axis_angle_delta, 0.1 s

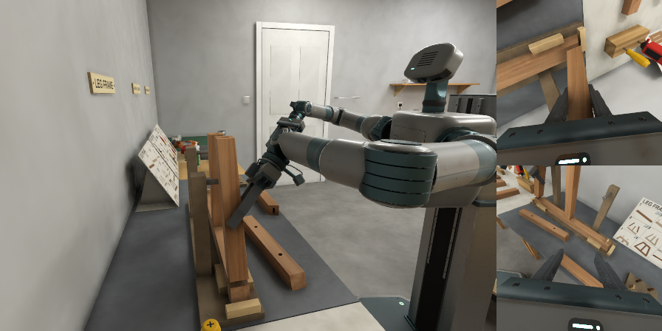R 538 -323 276, 56 52 -64, 72 -70 6, 77. L 709 283 201, 58 43 -69, -23 90 37, 43. Base. Camera 664 898 514, 0 -97 -26, -100 0 -1

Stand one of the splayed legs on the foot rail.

right position: 0.0 0.0 0.0
left position: 0.0 -0.1 -0.7; rotation: -0.22 -0.96 -0.17 0.1; gripper: 3.3
base: 0.0 0.0 0.0
